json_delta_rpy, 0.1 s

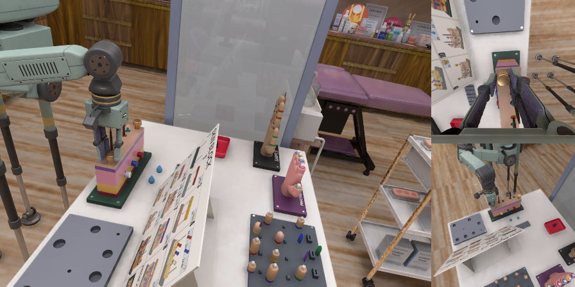R 640 -248 162, 0 0 -100, -100 -3 0, 26. Camera 986 -801 622, -12 84 -53, 96 23 14

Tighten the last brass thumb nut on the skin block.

{"arm": {"rotation": {"roll": 0.0, "pitch": 0.0, "yaw": -1.7}, "grip": 0.30}}
